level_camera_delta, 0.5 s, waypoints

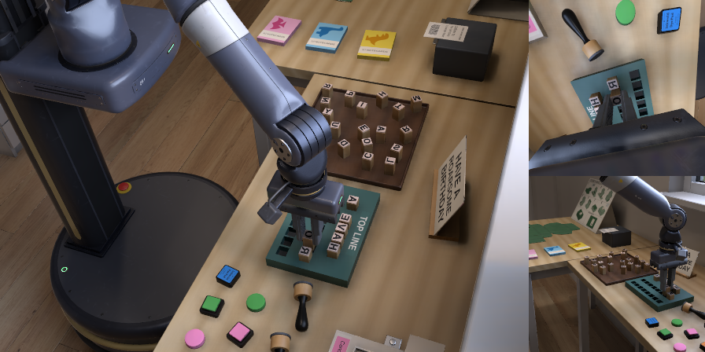R -7 813 644, 1 100 0, -92 0 38, 17. Base. Camera 869, -7 72 69, 99 10 0

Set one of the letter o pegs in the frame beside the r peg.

R500516500500500500483 B500500500
